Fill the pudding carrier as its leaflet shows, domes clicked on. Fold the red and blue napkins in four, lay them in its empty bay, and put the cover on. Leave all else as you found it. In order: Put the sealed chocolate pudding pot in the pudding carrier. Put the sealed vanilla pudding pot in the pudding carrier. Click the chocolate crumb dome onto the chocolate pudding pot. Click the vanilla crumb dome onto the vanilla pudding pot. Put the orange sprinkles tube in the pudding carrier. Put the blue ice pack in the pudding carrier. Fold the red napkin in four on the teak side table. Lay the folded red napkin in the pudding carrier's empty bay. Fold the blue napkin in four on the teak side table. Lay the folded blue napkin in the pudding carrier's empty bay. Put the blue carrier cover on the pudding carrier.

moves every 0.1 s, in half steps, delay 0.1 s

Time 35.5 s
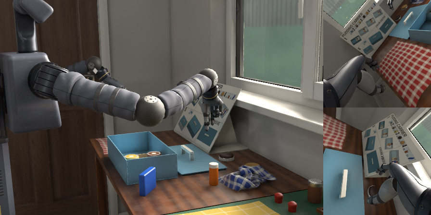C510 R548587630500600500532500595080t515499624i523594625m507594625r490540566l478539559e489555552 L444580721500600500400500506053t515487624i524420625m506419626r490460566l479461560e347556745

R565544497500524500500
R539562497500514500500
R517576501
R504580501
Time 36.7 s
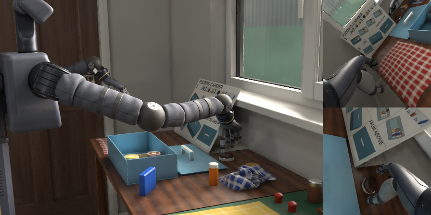C510 R560612629500600500546500589080t515499624i523594625m507594625r490540566l478539559e488563560 L444580721500600500400500506053t515487624i524420625m506419626r490460566l479461560e347556745

R500530500
R499528498
R500524500
R500516500
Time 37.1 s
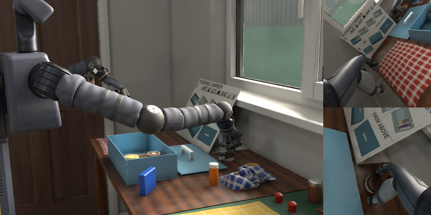C510 R560619629500600500546500589080t515499624i523594625m507594625r490540566l478539559e487566562 L444580721500600500400500506053t515487624i524420625m506419626r490460566l479461560e347556745

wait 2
Rm499502500
R499508498
R499504498
R499498498
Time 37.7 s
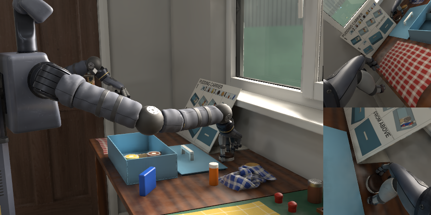C510 R560619629500600501546499589080t515499624i523594625m506594625r490540566l478539559e487566562 L444580721500600500400500506053t515487624i524420625m506419626r490460566l479461560e347556745

Rm500502501
R500498500
Rt500504500i500496500m500496500
Ri500495500
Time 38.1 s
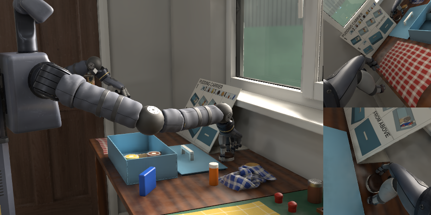C510 R560619629500600500546500589079t515500625i523593625m506595625r490540566l478539559e487566562 L444580721500600500400500506053t515487624i524420625m506419626r490460566l479461560e347556745

Rt500504500i500495500m500495500
Rt500504500i500495500m500495500
Rt500504500i500495500m500495500
Rt500504500i500495500m500495500
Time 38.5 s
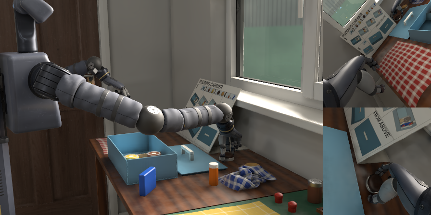C510 R560619629500600500546500589067t515505625i523586625m506588625r490540566l478539559e487566562 L444580721500600500400500506053t515487624i524420625m506419626r490460566l479461560e347556745

Rt500504500i500495500m500495500
Rt500504500i500495500m500495500
Rt500504500i500495500m500495500
Rt500504500i500495500m500495500
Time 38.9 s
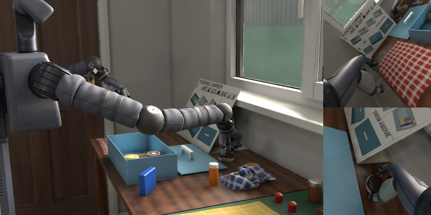C510 R560619629500600500546500589057t515509624i523581625m506582625r490540566l478539559e487566562 L444580721500600500400500506053t515487624i524420625m506419626r490460566l479461560e347556745

Rt500499500i500501500m500495500
Ri500501500m500498500
Rt500505500i500498500
Rt501511499i500495499m500498499r500501498l501501498
Rt501514499i500493499m500496499r500500497
Rr500500497l501500497
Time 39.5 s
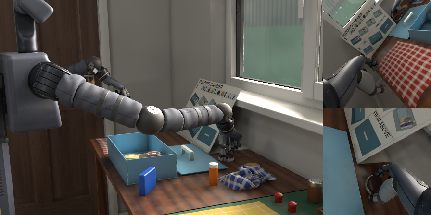C510 R560619629500600500546500589055t515510624i524580625m506579625r490540565l479539558e487566562 L444580721500600500400500506053t515487624i524420625m506419626r490460566l479461560e347556745

Ri499492500m500493499r500500497l500500498
Rr500500497l500500498
Rt500512499r500500497l500500498
R500496500e503492497
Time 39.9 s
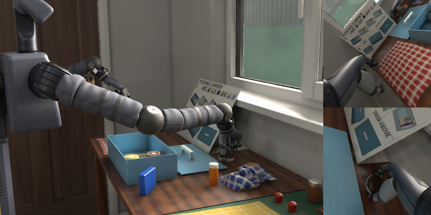C510 R560619629500600500546500589054t515510624i524579626m506578625r490540561l479540555e487566562 L444580721500600500400500506053t515487624i524420625m506419626r490460566l479461560e347556745

R500474500i499493499m500495499r500501497l501501498
R500446500
R500418500r500501497l500501498
R499402498
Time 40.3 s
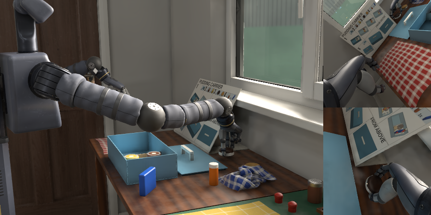C510 R560608629500600500546500589054t515510624i524579626m506579625r490541558l479541553e488561559 L444581721500600500400500506053t515487624i524420625m506419626r490460566l479461560e347556745

R500394500
R493400498500498500500t501513499r500501499l500501499
R467420490500490500500
R439444480500480500500e491484442
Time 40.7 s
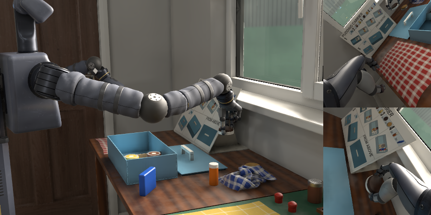C510 R557588628501600500543500590054t515510624i524579626m506579625r490542556l478542551e490554555 L444581721500600500400500506053t515487624i524420625m506419626r490460566l479461560e347556745

R417472471501474502500r499501499
R403492467499470503500
R399502468499468503500
R399502468501468502500
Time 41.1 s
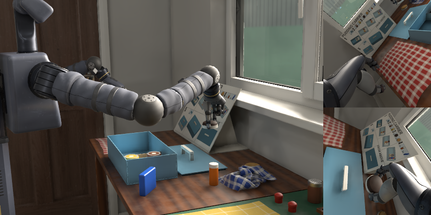C510 R538584622501600500523500597054t515510624i524579626m506579625r490543556l478542551e485554540 L444580721500600500400500506053t515487624i524420625m506419626r490460566l479461560e347556745

R399502468501468502500
R396502467501468502500
R396502467501466502500e466484437
R398502466501466502500
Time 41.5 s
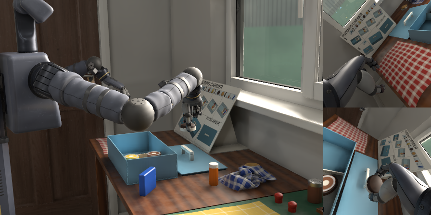C510 R516584615501600500500500600054t515510624i524579626m506579625r489543556l478542551e478552525 L444580721500600500400500506053t515487624i524420625m506419626r490460566l479461560e347556745

R399502468499468503500
R399502470499468503500
R404500471501470502500
R415500473501474502500
